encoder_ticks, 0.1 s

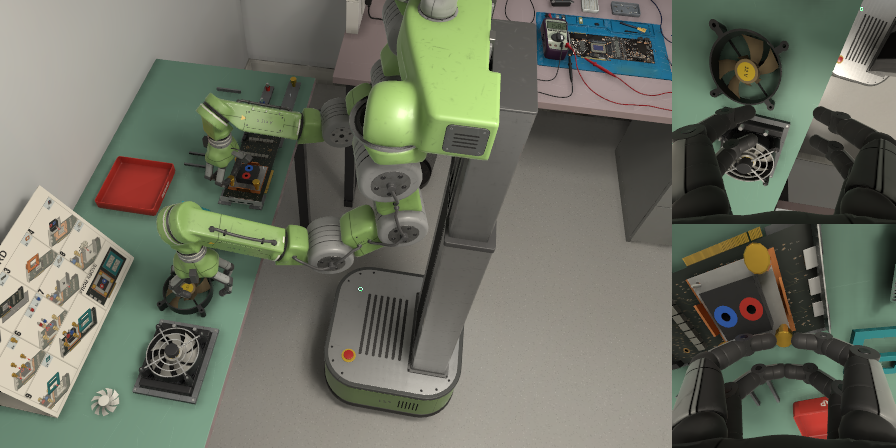R joints -15 9 26 73 130 132 71, 535 -84 42, 7 -2 -100, 26 97 0, 14, tips 19 -14 131, 18 15 131, -18 6 129, -18 -5 130. L joints 15 -13 56 75 105 165 104, 457 298 115, 0 0 -100, -97 -24 0, 61, tips 18 38 141, 18 -38 140, -18 -39 140, -18 39 140. Torso joints 729. Base. Camera 43 892 1295, 11 -57 -82, -98 -18 0
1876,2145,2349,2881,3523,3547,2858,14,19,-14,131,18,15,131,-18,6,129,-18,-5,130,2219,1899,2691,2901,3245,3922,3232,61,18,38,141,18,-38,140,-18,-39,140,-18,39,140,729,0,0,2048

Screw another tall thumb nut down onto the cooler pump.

1876,2162,2319,2898,3480,3583,3152,0,19,-7,127,18,4,125,-18,-3,124,-18,3,125,2219,1900,2690,2899,3245,3922,3232,61,18,39,140,18,-38,140,-18,-39,140,-18,39,140,729,0,0,2048
